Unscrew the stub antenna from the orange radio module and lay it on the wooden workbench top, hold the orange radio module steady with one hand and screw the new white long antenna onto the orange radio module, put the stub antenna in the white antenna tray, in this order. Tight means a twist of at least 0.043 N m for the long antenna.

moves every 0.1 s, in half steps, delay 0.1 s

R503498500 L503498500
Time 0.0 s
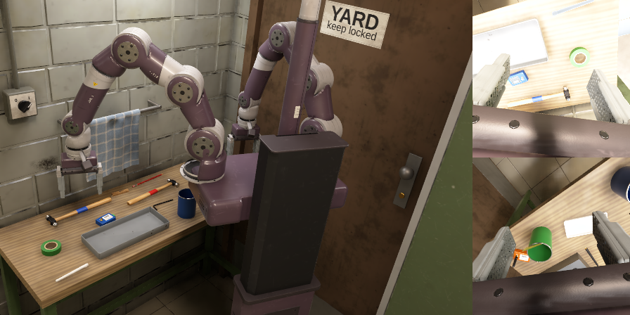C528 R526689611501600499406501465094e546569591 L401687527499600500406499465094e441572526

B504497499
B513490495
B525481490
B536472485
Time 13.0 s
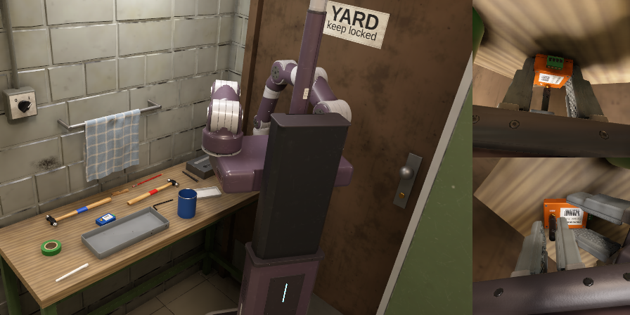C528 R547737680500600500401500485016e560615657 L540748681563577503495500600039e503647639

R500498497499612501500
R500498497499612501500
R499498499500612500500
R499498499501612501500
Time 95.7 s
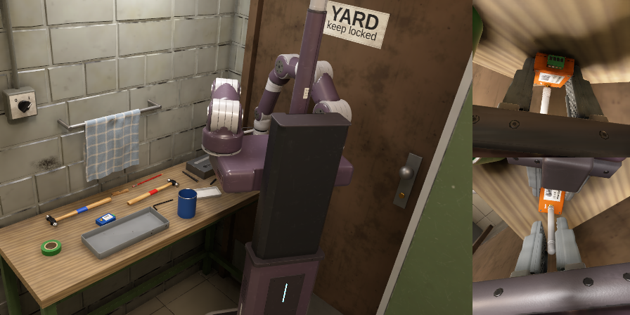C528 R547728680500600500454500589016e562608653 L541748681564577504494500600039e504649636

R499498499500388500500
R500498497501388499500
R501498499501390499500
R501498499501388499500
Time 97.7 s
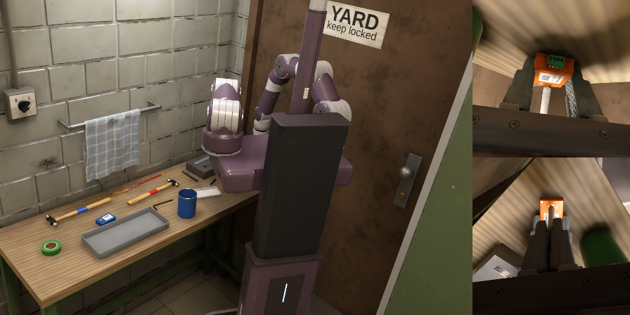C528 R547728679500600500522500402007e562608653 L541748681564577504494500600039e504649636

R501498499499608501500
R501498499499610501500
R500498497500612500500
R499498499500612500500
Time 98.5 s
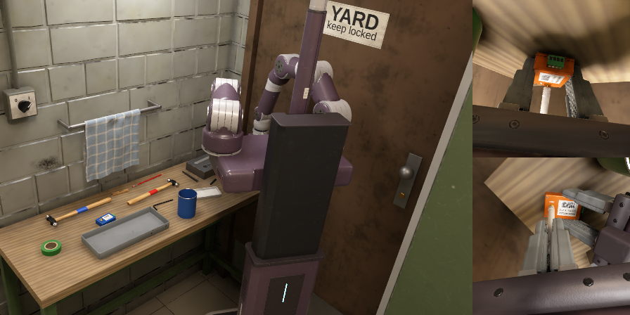C528 R547728680500600500403500477007e562608652 L541748681564577504494499600039e504649636

R500498497500610500500
R499498499500610500500
R499498499501612501500
R501498499501612501500
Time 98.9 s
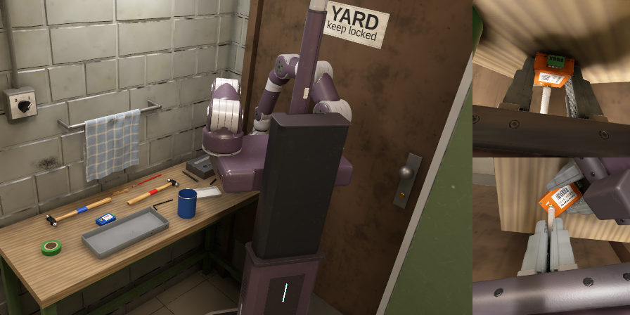C528 R547728679500600499416501555007e562608653 L541748681564577504494500600039e504649636

R501498499501612501500
R501498499501612501500
R501498499500610500500
R500498497500612500500
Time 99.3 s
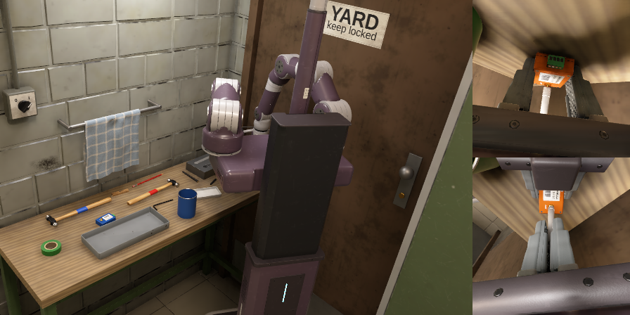C528 R547728680500600500483500599007e562608653 L541748681564577504494500600039e504649636

R500498497501612501500
R500498497501604501500
R501498499500566500500
hold
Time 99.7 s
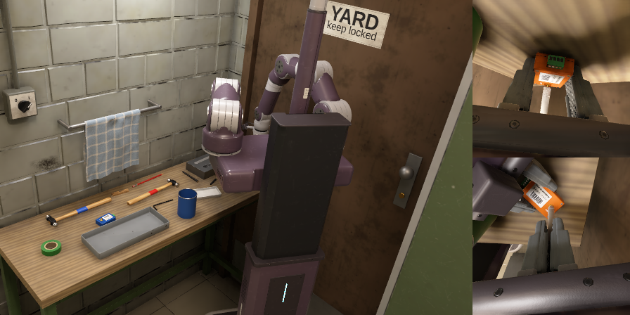C528 R547728679500600500559500581007e562608652 L541748681564577504494499600039e504649636

hold
hold
R500498497501488501509
R500498497501472501500
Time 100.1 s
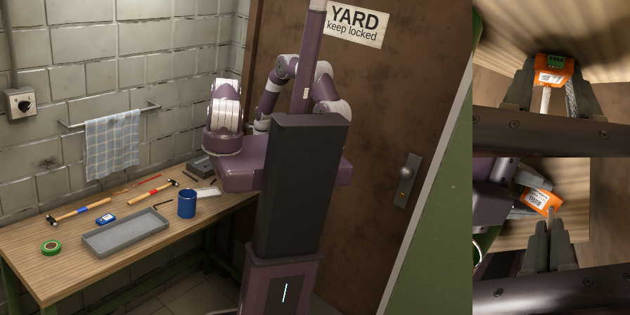C528 R547728680500600500567500574007e562608653 L541748681564577504494500600039e504649636

R500498500501438499500
R500498500501406499500
R499498499501388499500
R500498497501388499500
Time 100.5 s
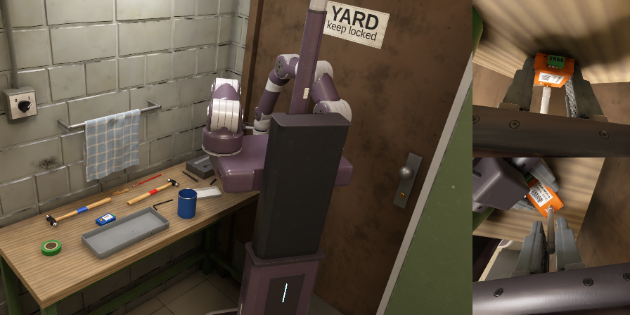C528 R547728680500600500530500595016e562608653 L541748681564577504494500600039e504649636

R501498499500388500500
R501498499500386500500
R501498499501386499500
R500498497501388499500
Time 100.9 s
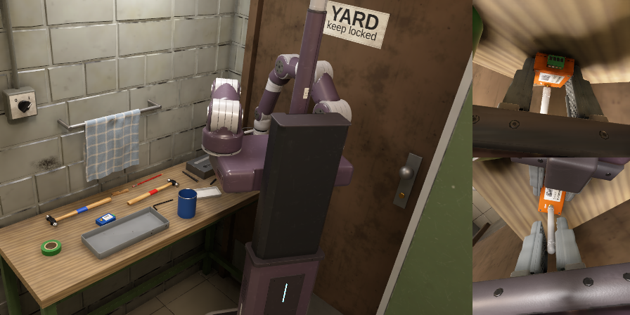C528 R547728680500600500450500586016e562608653 L541748681564577504494500600039e504649636

R500498497500386500500
R499498499500386500500
R500498500501388499500
R501498499501386499500
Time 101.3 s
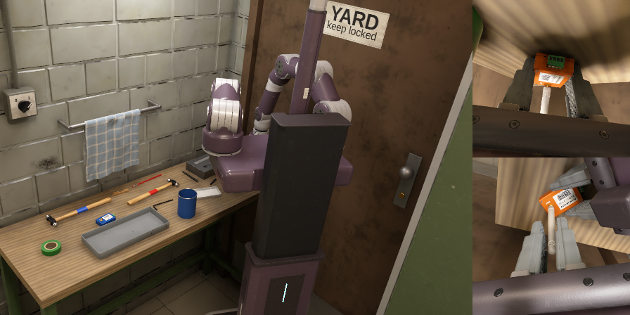C528 R547728680499600500402499521016e562608653 L541748681564577504494500600039e504649636

R500498497501386499500
R500498497501386499500
R500498497501386499500
R501498499500386497500
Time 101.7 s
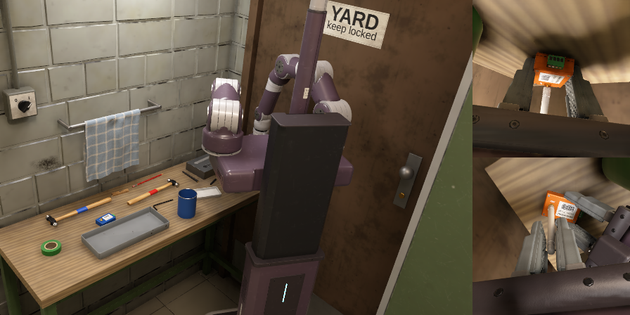C528 R547728680500600500419500442016e562608652 L541748681564577504494500600039e504649636

R501498499500386497500
R500498497501386499500
R500498497500386500500
R500498497500394500500
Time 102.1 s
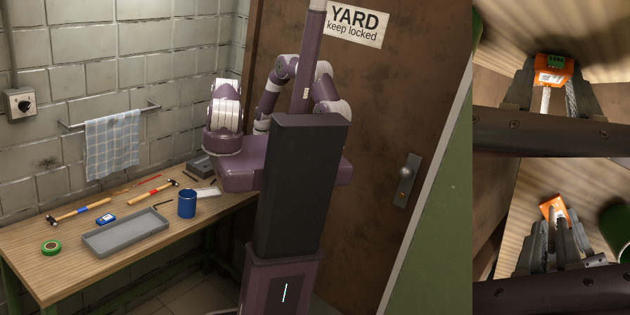C528 R547728680500600500489500401016e562608652 L541748681564577504494500600039e504649636

R501498499501434499500
hold
R499498499500496500500
hold
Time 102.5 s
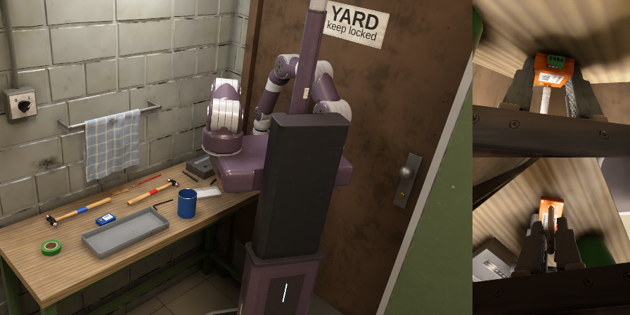C528 R547728680500600500539500408016e562608652 L541748681564577504494500600039e504649636

R501498499
R503498497500504500490
R500498497501512501500
R500498497501528501500
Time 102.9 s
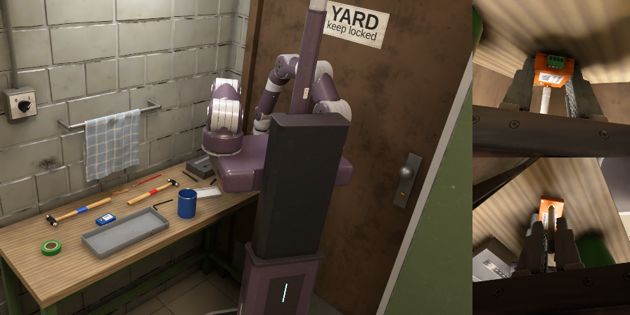C528 R547728680500600500538500408007e562608652 L541748681564577504494500600039e504649636

R499498499500562500500
R499498499499596501500
R499498499500614503500
R501498499501618501500
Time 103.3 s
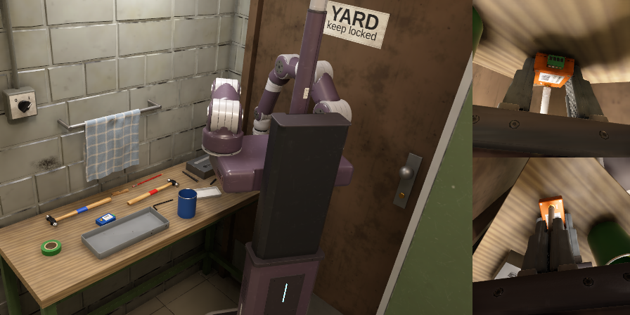C528 R547728680500600500496500400007e562608652 L541748681564577504494500600039e504649636

R501498499501620501500
R500498497500618503500
R499498499500616503500
R500498500499618501500
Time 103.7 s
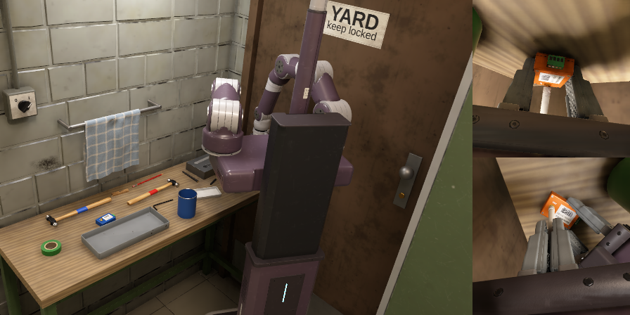C528 R547728679500600500422500438007e562608652 L541748681564577504494499600039e504649636

R500498500501618501500
R500498497501618501500
R500498497501618501500
R501498499501618501500
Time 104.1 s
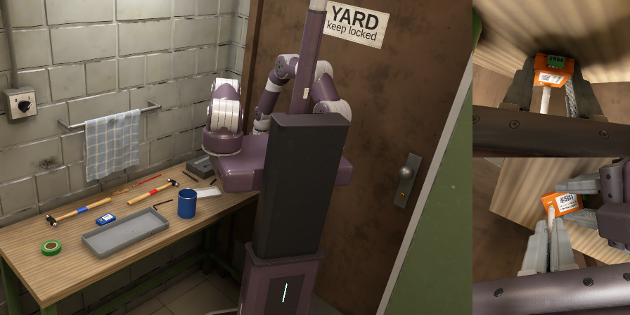C528 R547728679500600500402500519007e562608652 L541748681564577504494499600039e504649636

R500498500501618501500
R500498500501618501500
R501498499501618501500
R501498499501614501500
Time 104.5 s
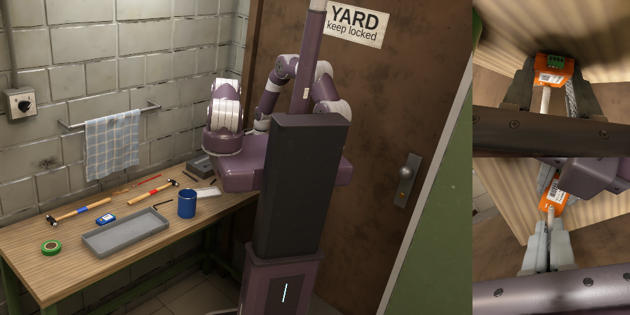C528 R547728680500600500451500587007e562608652 L541748681564577504494500600039e504649636

R501498499500602500500
R500498497500588500500
R499498499501572501500
R499498499501560501500
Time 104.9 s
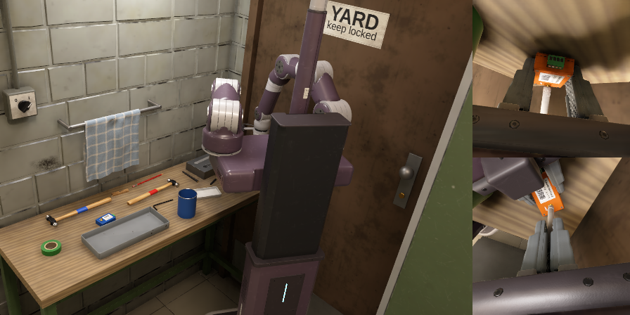C528 R547728679500600499523501597007e562608652 L541748681564577504494500600039e504650636

R500498500500544500500
R501498499500532500500
R500498497501522501500
R500498497503514500500
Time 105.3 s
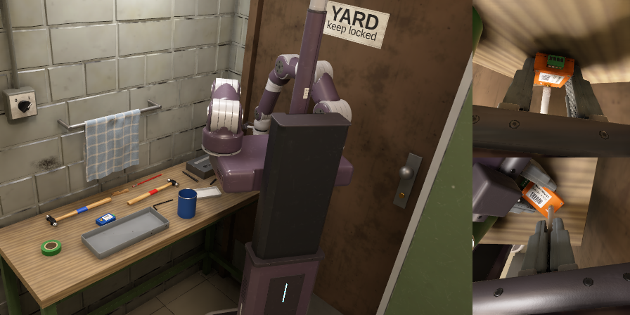C528 R547728680500600499555501583007e562608653 L541748681564577504494500600039e504650636

hold
R500498500500502500500
hold
hold
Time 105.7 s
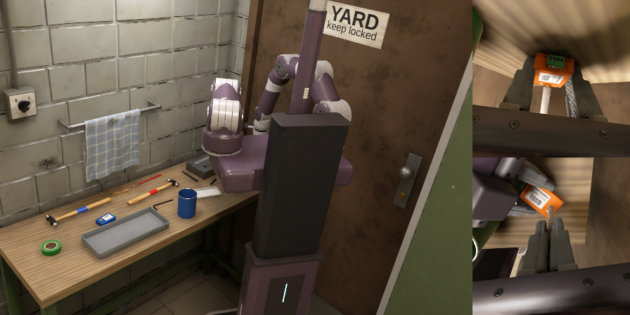C528 R547728679500600500561500580007e562608652 L541748681564577504494500600039e504650636

R500498497500510500500
R500498497500518500500
R500498497501522499500
R501498499501522499500
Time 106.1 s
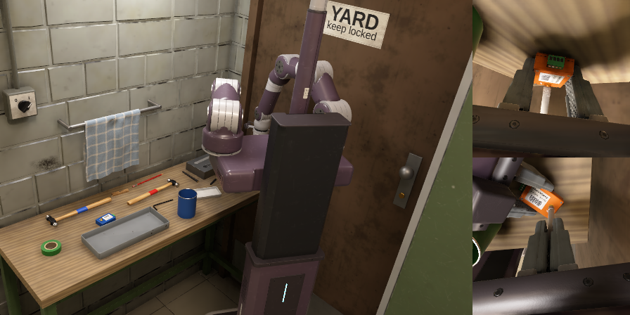C528 R547728680500600499566501575007e562608652 L541748681564577504494500600039e504650636

R501498499501524501500
R501498499501522501500
R501498499500514500500
hold
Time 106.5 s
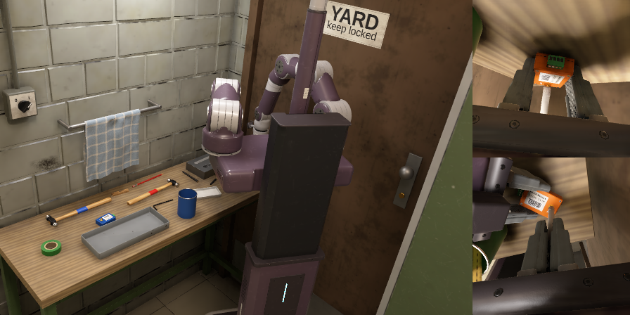C528 R547728680500600500577500564007e562608652 L541748681564577504494500600039e504649636

hold
R500498497501500499517 L500498497500500500515
L500498497500500500513
hold
